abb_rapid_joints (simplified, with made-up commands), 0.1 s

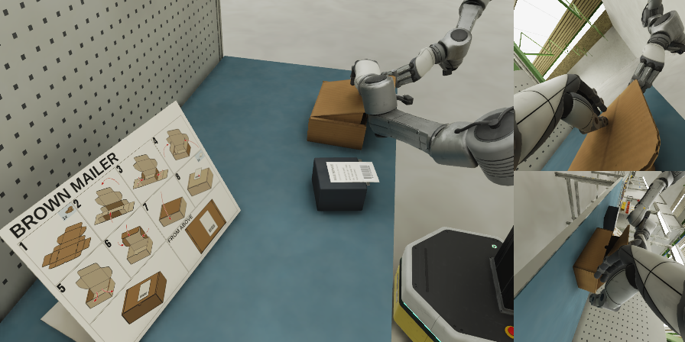R joints 23 61 -82 119 -57 -40 35, 481 -165 943, 89 -10 -45, 12 99 2, 33, tips 15 26 134, 24 75 135, 6 76 135, -11 76 131. L joints 38 47 -69 96 -23 18 71, 556 10 989, 17 -60 -78, -18 76 -62, 9, tips 16 -38 134, 25 -63 136, 7 -64 135, -11 -64 131. Torso joints 867. Base. Camera 556 1108 1540, 22 -74 -63, -96 -28 0
T_ROB_R: MoveAbsJ [23.3,60.8,-81.8,119.0,-56.6,-39.6,35.5], v10, fine, tool0;
T_ROB_R: g_MoveTo 33.2;
T_ROB_R: Set_thumb [14.5,26.1,134.0];
T_ROB_R: Set_index [24.5,75.3,135.2];
T_ROB_R: Set_middle [6.3,75.7,135.1];
T_ROB_R: Set_ring [-11.3,76.1,131.1];
T_ROB_L: MoveAbsJ [37.6,46.7,-68.7,95.5,-23.4,18.0,71.4], v10, fine, tool0;
T_ROB_L: g_MoveTo 9.2;
T_ROB_L: Set_thumb [16.4,-38.0,134.4];
T_ROB_L: Set_index [25.0,-63.2,135.7];
T_ROB_L: Set_middle [6.8,-63.6,135.1];
T_ROB_L: Set_ring [-10.9,-63.8,131.5];
Set_torso [867.1];
Set_base [0.0,0.0,0.0];

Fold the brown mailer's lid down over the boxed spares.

T_ROB_R: MoveAbsJ [28.6,62.8,-82.4,124.9,-38.8,-44.2,31.6], v300, fine, tool0;
T_ROB_R: g_MoveTo 39.3;
T_ROB_R: Set_thumb [13.6,22.1,134.0];
T_ROB_R: Set_index [24.5,79.1,135.2];
T_ROB_R: Set_middle [6.3,79.1,135.1];
T_ROB_R: Set_ring [-11.3,79.5,131.1];
T_ROB_L: MoveAbsJ [39.3,46.6,-72.6,94.1,-25.7,17.3,72.6], v200, fine, tool0;
T_ROB_L: g_MoveTo 12.5;
T_ROB_L: Set_thumb [15.7,-34.6,135.1];
T_ROB_L: Set_index [25.1,-63.2,135.7];
T_ROB_L: Set_middle [6.4,-63.9,135.6];
T_ROB_L: Set_ring [-10.9,-63.5,131.5];
Set_base [0.0,-0.1,0.0];
